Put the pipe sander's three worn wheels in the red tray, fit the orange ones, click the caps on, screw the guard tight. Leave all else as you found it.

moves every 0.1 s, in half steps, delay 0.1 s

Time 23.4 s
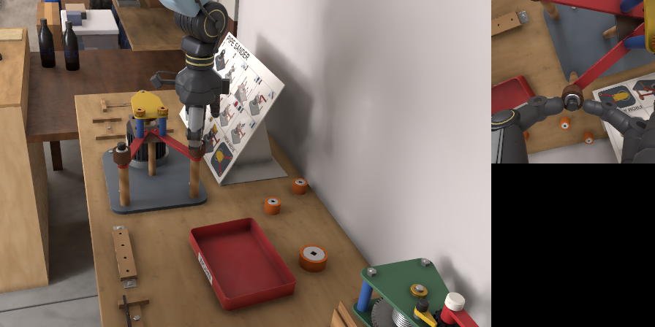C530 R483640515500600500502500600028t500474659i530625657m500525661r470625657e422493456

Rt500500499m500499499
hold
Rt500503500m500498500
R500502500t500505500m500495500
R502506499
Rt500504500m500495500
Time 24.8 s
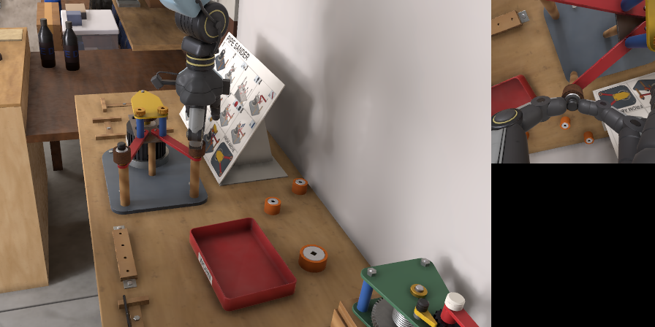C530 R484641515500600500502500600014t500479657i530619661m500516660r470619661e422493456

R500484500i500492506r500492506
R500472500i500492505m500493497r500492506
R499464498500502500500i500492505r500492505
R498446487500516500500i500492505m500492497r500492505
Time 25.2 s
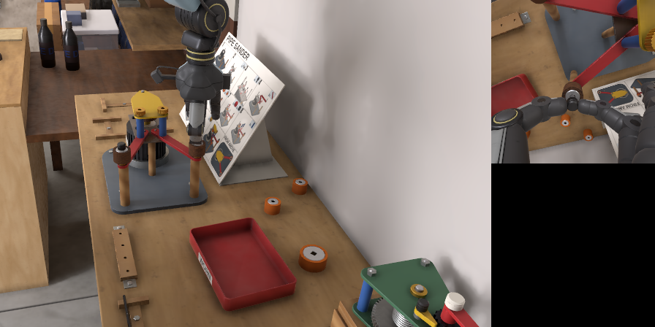C530 R484637515500600501502499600013t500480657i530610668m500516660r470611668e421492455

R494434470500534500500i500492505r500493504
R490448442500564500500i500492505r500493504
R486480421500590500500i500491504r500494503
R486522411498602501500
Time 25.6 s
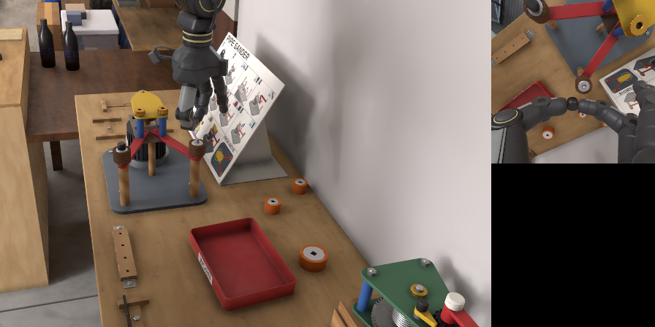C530 R482626506501600501534499594013t500480657i530601674m500516660r470602673e412487450

R486554413498598501500i500495502m500492496r500496502
R489588433500576500500r500496502
R492608455500550500500
R494620477500526500500
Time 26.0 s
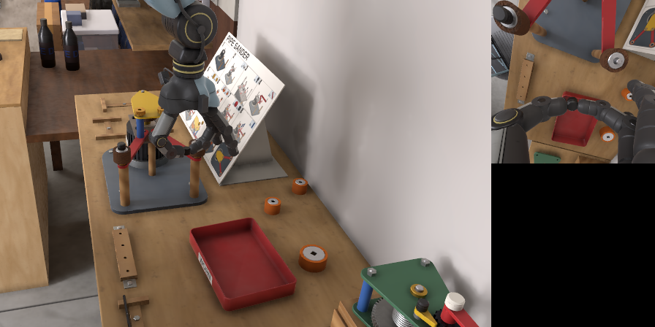C530 R480639491500600501583499556013t500480657i530595676m500516660r470597676e410485449

R498622489500512500500
R499620496
R499610498
R498588501
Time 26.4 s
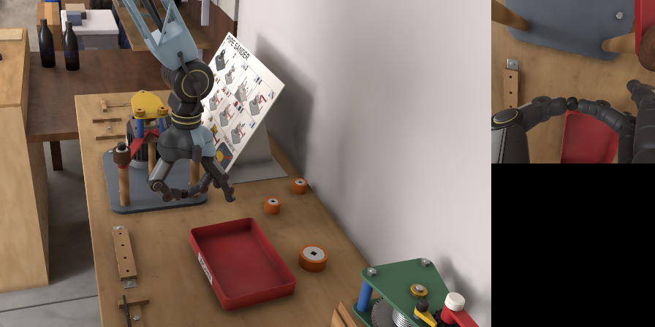C530 R480664488499600500588500548013t500480657i530594676m500516660r470596676e425495458

R498562501
R500532500
hold
hold
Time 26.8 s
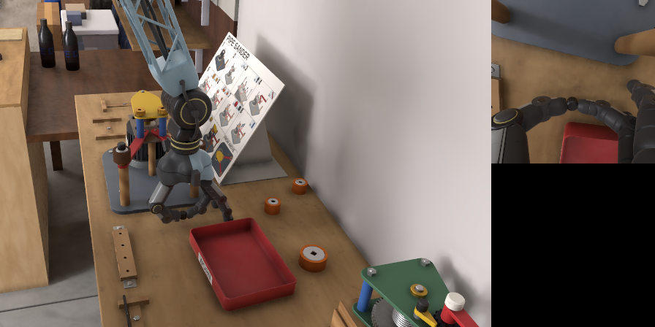C530 R480676488500600500587500549013t500480657i530594676m500516660r470596676e433503463

hold
Ri500505497r500505497
Ri500506497r500506497
hold
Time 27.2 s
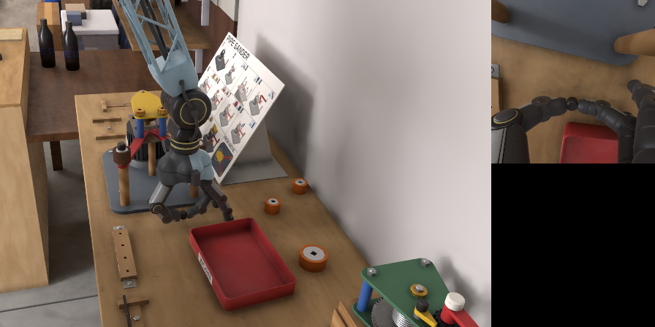C530 R480675488500600501587500549013t500480657i530596675m500516660r470598675e433503463

Ri500506497r500506497
Ri500506497r500506497
Rr500506497
Ri500506497r500505497
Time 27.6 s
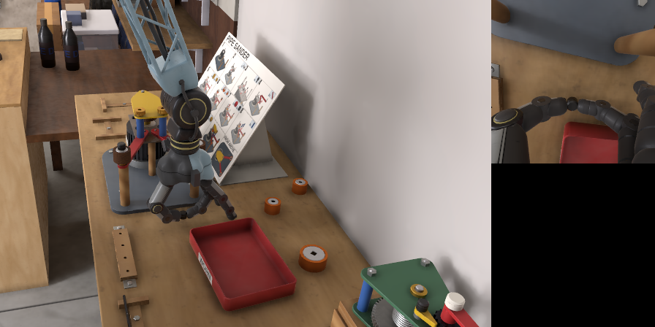C530 R480675488500600501587500549013t500480657i530603672m500516660r470605671e433503463

Ri500505497r500505496
hold
hold
R500508500i500507495r500507495
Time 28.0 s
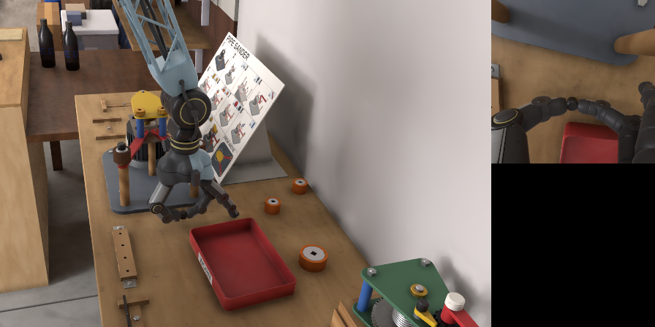C530 R480675488500600501587500549013t500480657i530609669m500516660r470610668e433503463

R500516500i500507495r500507495
R500520500i500507495r500507495
R500520500i500507495r500507495
R500520500i500507495r500507495
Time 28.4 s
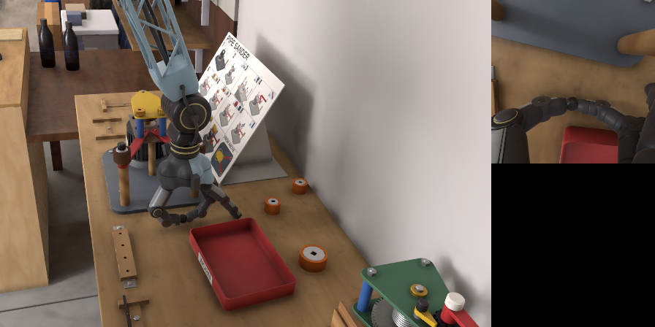C530 R480678488500600501587500549013t500480657i530616664m500516660r470618662e435505464

R500518500i500506495r500507494
R500512500
hold
Ri500502498
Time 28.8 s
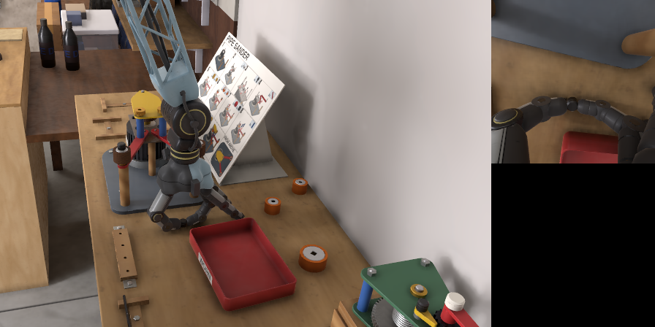C530 R480681488500600501587499549012t500480657i530622659m500516659r470624658e437507465

Ri500501499
Rt500503499m500494498r500502498
Rt500501499i500499501m500498499r500501499
R500502500t500499500m500501500r500501500
hold
Rt500499500m500501500
Rt500499500m500501500r500501500
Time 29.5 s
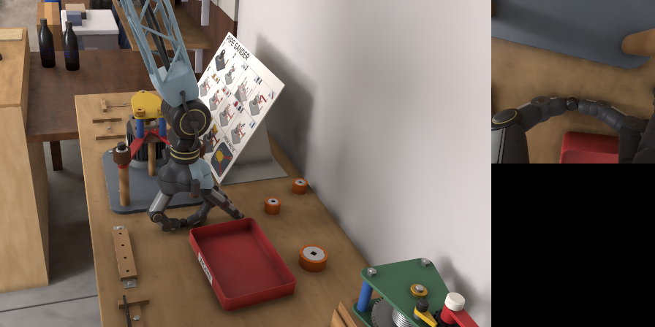C530 R480681488500600501587500549015t500479657i530622658m500517659r470623658e437507465

Rt500496500m500503500
R499500498t500492501i500501499m500509501
R499496498t500487502i500502499m500514501
R500478500t500483501m500519501r500501499
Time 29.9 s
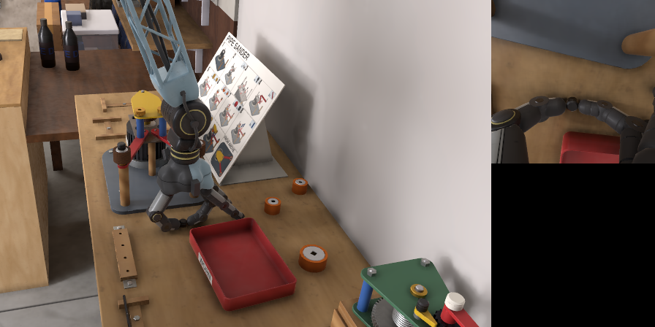C530 R480681488500600501587500549020t500476657i530622658m500519659r470624658e437507465

R500456500t500486504m500515502
R498432501500502500500t500489509m500511507
R497414502500504500500t500495508m500505508r500502498
R492394503500506500500e428440461
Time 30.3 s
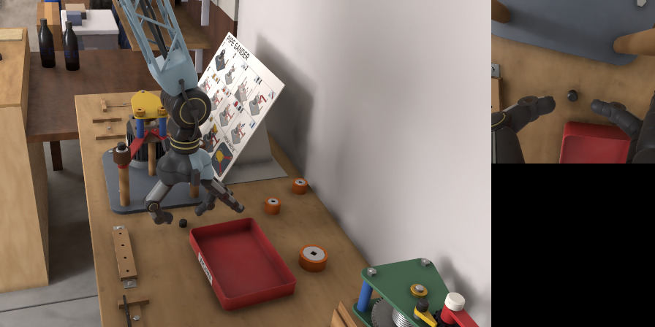C530 R479673488500600501587499548055t500460661i530624657m500538662r470623659e432502462

R486378504498508501500e418436456
R478372507498508501500i500500499r500503497
R472372512498508501500
R456380517498510501500i500501499
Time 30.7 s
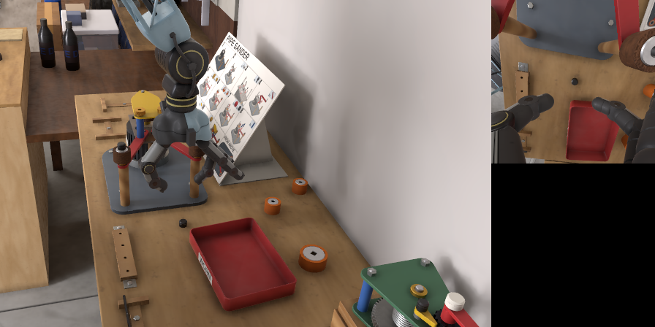C530 R477649489501600501590499544059t500458667i530624658m500540668r470622659e415489453

R441390523499510503500
R417412531499510503500
R400440538499508503500
R393486538498508501500
